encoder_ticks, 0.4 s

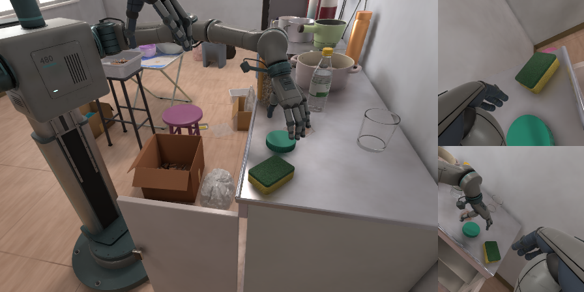R joints 152 18 51 80 -25 -69 38, 560 0 1187, 0 0 -100, 90 45 0, 93, tips 15 -10 122, 21 103 119, 4 105 123, -13 105 119, -28 101 98. L joints 97 34 79 46 98 66 132, 737 236 927, 0 1 -100, -81 58 0, 93, tips 15 16 119, 21 -109 115, 4 -111 120, -13 -111 116, -28 -107 95. Torso joints 735. Camera 940 -356 1317, -46 65 -60, 83 56 -3
3782,2254,2634,2958,1767,1261,2483,93,15,-10,122,21,103,119,4,105,123,-13,105,119,-28,101,98,3157,2432,2952,2566,3162,2803,3550,93,15,16,119,21,-109,115,4,-111,120,-13,-111,116,-28,-107,95,735

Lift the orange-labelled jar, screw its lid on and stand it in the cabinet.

3783,2253,2634,2958,1766,1261,2483,93,15,-10,122,21,103,119,4,105,123,-13,105,119,-28,101,98,3143,2436,2954,2570,3165,2788,3550,85,16,-10,124,21,-99,119,4,-103,121,-13,-108,118,-28,-104,97,735
